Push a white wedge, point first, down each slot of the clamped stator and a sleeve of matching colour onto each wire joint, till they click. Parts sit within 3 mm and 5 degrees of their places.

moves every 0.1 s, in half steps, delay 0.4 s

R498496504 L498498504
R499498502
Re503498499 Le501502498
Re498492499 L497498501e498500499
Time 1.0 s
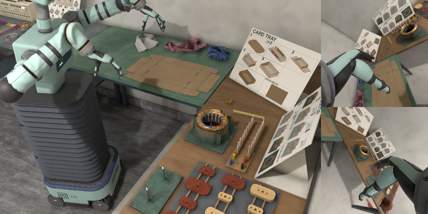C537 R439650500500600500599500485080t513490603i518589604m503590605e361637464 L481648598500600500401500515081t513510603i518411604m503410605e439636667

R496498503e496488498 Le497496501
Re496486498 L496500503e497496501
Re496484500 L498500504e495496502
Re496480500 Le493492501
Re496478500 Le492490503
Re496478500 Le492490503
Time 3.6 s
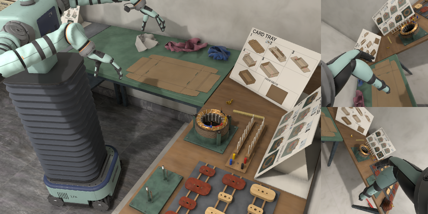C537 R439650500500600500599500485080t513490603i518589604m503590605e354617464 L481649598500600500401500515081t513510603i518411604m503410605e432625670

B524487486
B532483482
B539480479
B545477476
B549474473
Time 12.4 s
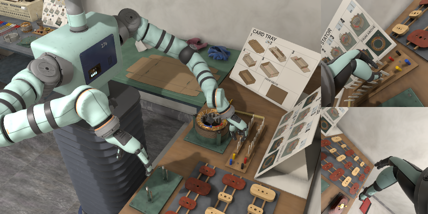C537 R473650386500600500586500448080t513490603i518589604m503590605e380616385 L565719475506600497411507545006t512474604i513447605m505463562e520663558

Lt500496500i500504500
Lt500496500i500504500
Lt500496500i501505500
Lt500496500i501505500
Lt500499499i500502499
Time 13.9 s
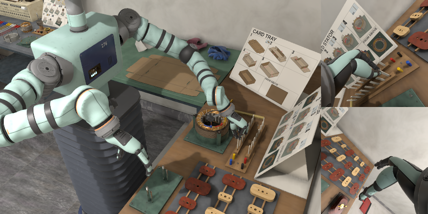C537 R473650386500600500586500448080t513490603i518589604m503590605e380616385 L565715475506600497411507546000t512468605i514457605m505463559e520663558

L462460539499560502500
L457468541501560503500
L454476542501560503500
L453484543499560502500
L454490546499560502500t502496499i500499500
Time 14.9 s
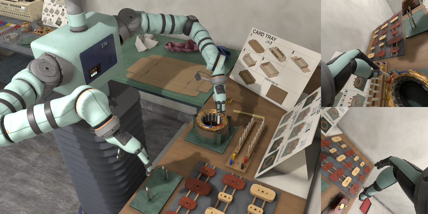C537 R473650386500600500586500448080t513490603i518589604m503590605e380617385 L545697493501600493492507599000t513468605i514457605m505463559e524642587

L493518505499530502500
L496508503502516501500
hold
hold
hold
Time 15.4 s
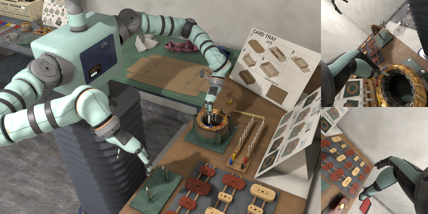C537 R473650386500600500586500448080t513490603i518589604m503590605e380617385 L538703500498600493540507591000t513468605i514457605m505463559e522646589

L497496496
L495496493
L493496492
L495498493
L495500493
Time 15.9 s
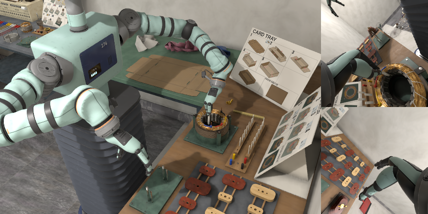C537 R473650386500600500586500448080t513490603i518589604m503590605e380616385 L538704500497600494544506589000t513468605i514457605m505463559e523647587

L494502495
L495504497
L495504497
L496504495
L498504499
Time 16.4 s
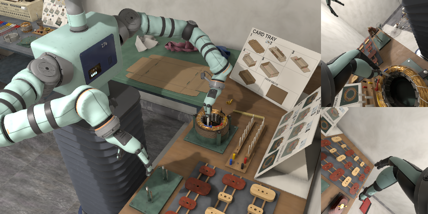C537 R473650386500600500586500448080t513490603i518589604m503590605e380617385 L536704498497600494544506589000t513468605i514457605m505463559e523647586

L502504505
L501502507
L498500504501500498500
hold
hold
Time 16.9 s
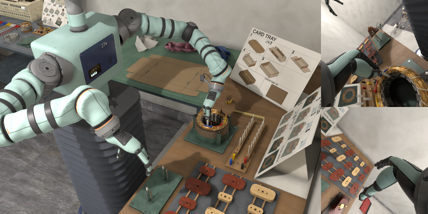C537 R473650386500600500586500448080t513490603i518589604m503590605e380617385 L536706497497600494544506589000t513468605i514457605m505463559e523649585

L499508502t500496499
L499522502t500498499
L499524502t500501500
L499520502
L499510502500500500500t500502500i499497501
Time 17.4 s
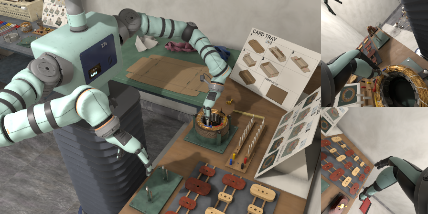C537 R473650386500600500586500448080t513490603i518589604m503590605e380617385 L536707497498600495544506590000t513468605i514457605m505463559e523649585

L499500502t500502500i499496501
L499490502t500504500i499494501
L499482502t500506500i499489500m500500502
L500470500t500504500i499491500
L504462497500498500500t500501500m500500502
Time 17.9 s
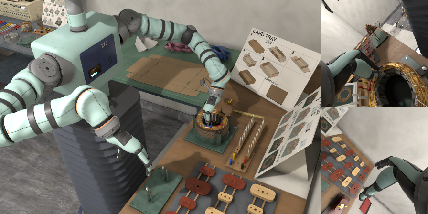C537 R473650386500600500586500448080t513490603i518589604m503590605e380617385 L536713497497600495544506589000t513471605i514457605m505463559e522652584

L517462493500490500500m500500502
L531464487500478500500
L540478480500460500500
L545492478498446499500
L547504479498442499500
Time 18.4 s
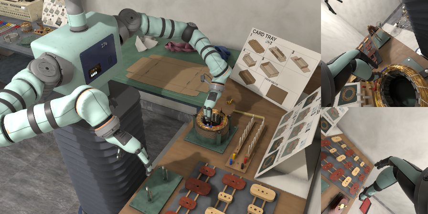C537 R473650386500600500586500448080t513490603i518589604m503590605e380617385 L537707497498600495544505590007t513476605i513448606m505463561e523649584

L547510479498442499500
L543514477498440499500
L543520477498440499500
L543522477499440497500
L540524480499440497500
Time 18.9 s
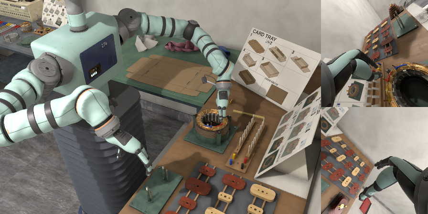C537 R473650386500600500586500448080t513490603i518589604m503590605e380617385 L550704491500600495500505600007t513475605i513447606m505463562e525646583

L539528482499440497500
L536532482499440497500
L528532485499440497500
L521530490499444497500
L512522495499454497500
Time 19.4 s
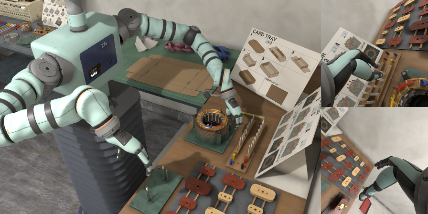C537 R473650386500600500586500448080t513490603i518589604m503590605e380617385 L562710484502600495446506584007t513475605i513447606m505463562e525650576

L504516497501468498500
L500508500501484498500
hold
hold
hold
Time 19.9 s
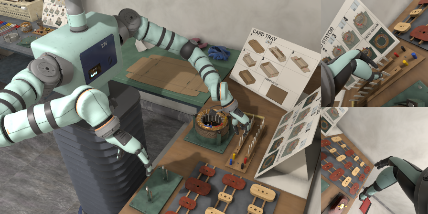C537 R473650386500600500586500448080t513490603i518589604m503590605e380616385 L569718481505600496412506548007t513475605i513447606m505463562e521661564

L498510504t500493500i501507500
L496522503
L496518503t500493499i501507499
L499510502t500493499i501507499
L499504502t500498499i500503499
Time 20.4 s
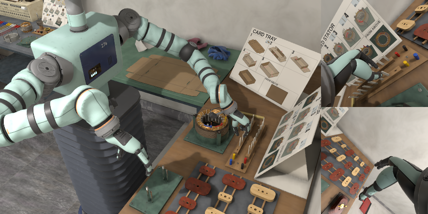C537 R473650386500600500586500448080t513490603i518589604m503590605e380616385 L569719481506600497411506544007t513475605i513447606m505463562e521663562

Lt500498499i500503499m500500499
Lm500500498
Lt500497499i500503499m500500497
hold
L499496502
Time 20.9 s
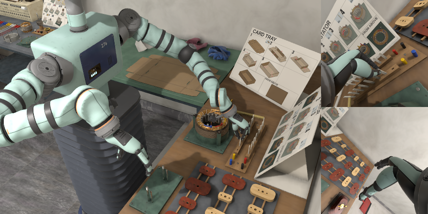C537 R473650386500600500586500448080t513490603i518589604m503590605e380616385 L569723481506600497411506544000t513467605i514455606m505463562e519664561

L499486502
L498470504
L496452503
L493436505500502500500e517472515
L483420511500512500500e520462531
L472412519500524500500e518456548
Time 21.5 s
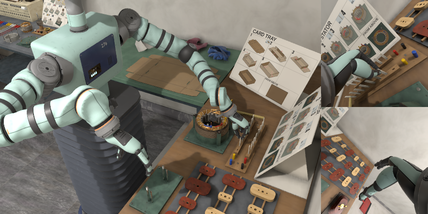C537 R473650386500600500586500448080t513490603i518589604m503590605e380616385 L569722481506600497411507544000t513467604i514455605m505463559e520664562

L460416529500542500500
L448426536502556501500
L438438542501562503500
L432454546499564502500
L429486547499564502500
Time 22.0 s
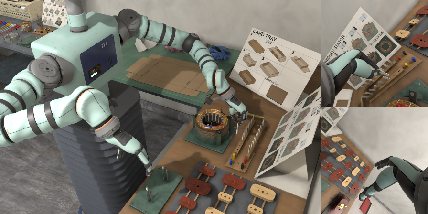C537 R473650386500600500586500448080t513490603i518589604m503590605e380617385 L564702484506600496418507556000t513467604i514455605m505463559e524656570

L433520544501564503500
L452544532501564503500
L476554517499560502500
L489546508499546502500
L495530502499532502500
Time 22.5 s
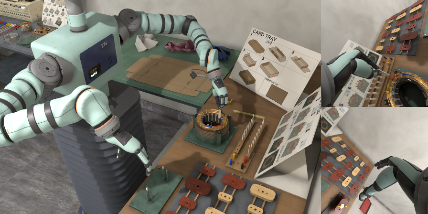C537 R473650386500600500586500448080t513490603i518589604m503590605e380617385 L546692496504600494463507593000t512467604i514455605m505463559e523643590

L497516501500518500500
hold
hold
hold
hold
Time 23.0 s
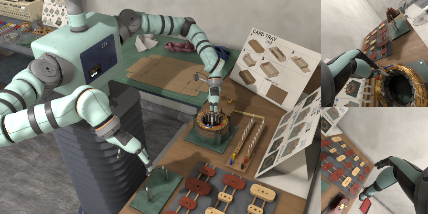C537 R473650386500600500586500448080t513490603i518589604m503590605e380617385 L541704499500600493506507600000t512467604i514455605m505463559e521646592

L499496497499496502500
L498496495496494503500
L496498494
L496500494497500501500
L498502495
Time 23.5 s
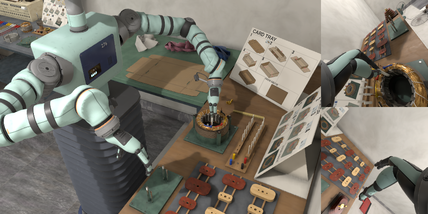C537 R473650386500600500586500448080t513490603i518589604m503590605e380617385 L541704499500600493506507600000t512467604i514455605m505463559e521646592

L498504495
L496504494
L497502496
L499504502
L499506506
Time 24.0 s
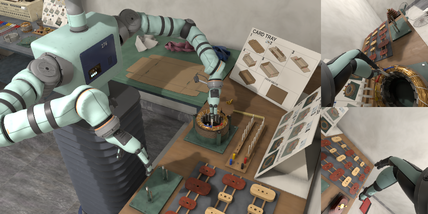C537 R473650386500600500586500448080t513490603i518589604m503590605e380617385 L541705497499600491505509599000t512467604i514455605m505463559e521647591

hold
hold
L499498502
hold
Lt501498500
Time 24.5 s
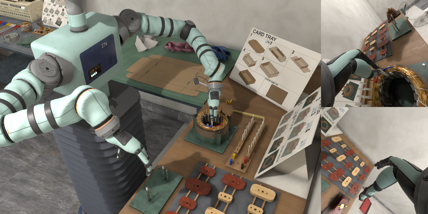C537 R473650386500600500586500448080t513490603i518589604m503590605e380617385 L540707496498600491504509599000t512467604i514455605m505463559e521649590

L497502501t500499500i500501500
L499508502t500501500i500499500
L499512502i500499500
L499510502t500502500i500498500
L498506504t500503500i500497500
L498500504t500504500i499496500
L499492506t500505500i499492500m500500501
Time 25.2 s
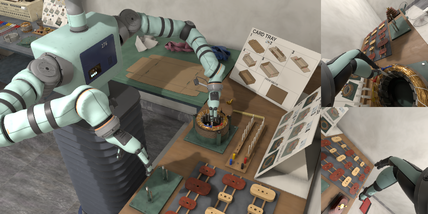C537 R473650386500600500586500448080t513490603i518589604m503590605e380617385 L540708496499600491505509599000t513467604i514455606m505463559e521650590

L499484506i499492500m500500502
L507478504i499495500
L521476504i500499500m500500502
L537484499500492500500
L550496490500480500500
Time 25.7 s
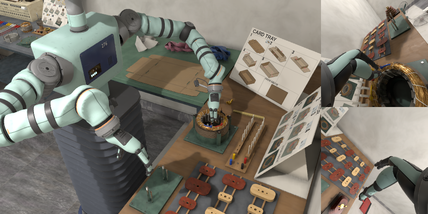C537 R473650386500600500586500448080t513490603i518589604m503590605e380617385 L541710497499600491504509599000t512471604i513452605m506463559e520650590

L556506483501464498500t500501500
L555510481501448498500
L553512480500440500500
L551514479500438500500
L550520481503438499500
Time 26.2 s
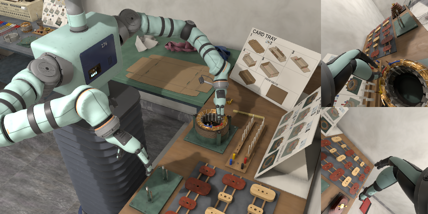C537 R473650386500600500586500448080t513490603i518589604m503590605e380617385 L549706496499600491497509600006t512474604i513447605m506463562e522649588

L548526480502438496500
L543528482502436496500
L532528485501436498500
L520522492501448498500
L508516497502464496500
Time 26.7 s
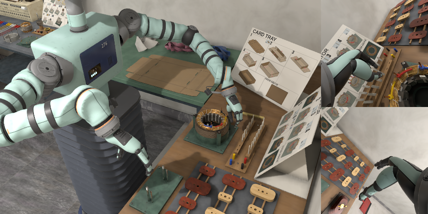C537 R473650386500600500586500448080t513490603i518589604m503590605e380617385 L564711491502600493446507584007t512474604i513447605m506463562e523652580

L502510501502478496500
hold
hold
L499498502
Lt501499500i500501500
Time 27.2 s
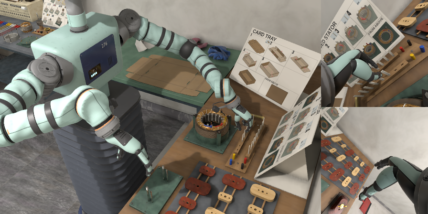C537 R473650386500600500586500448080t513490603i518589604m503590605e380617385 L572718487505600497414506550007t512475604i513447605m506463562e520663568

L500506500t500495500i500505500
L500518500
L500518500i500505500
L500512500t500496500i501505500
L499506502t500496500i500505500
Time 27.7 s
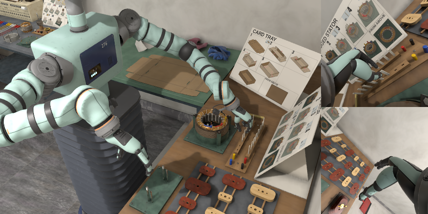C537 R473650386500600500586500448080t513490603i518589604m503590605e380617385 L572720487506600498411507544006t513474604i513447605m506463562e520664567

Lt500496500i501505500
Lt500496500i501504499
Lt500499499
Lt500498499i500503499m500500499
Lm500500498
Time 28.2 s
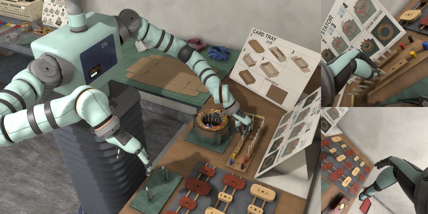C537 R473650386500600500586500448080t513490603i518589604m503590605e380617385 L573724487506600498411506544000t513468604i514454606m506463562e519665565

L499488502t501497499
L499478502m500500498
L496460503
L495442504
L491430509499506502500
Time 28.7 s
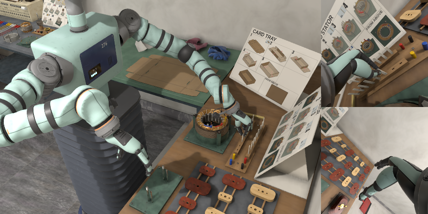C537 R473650386500600500586500448080t513490603i518589604m503590605e380617385 L573724487506600498411507544000t512467604i514456606m506463561e519665565

L479422514499514502500
L466422523500524500500
L454430533500534500500
L443444541499540502500
L433458544501542503500
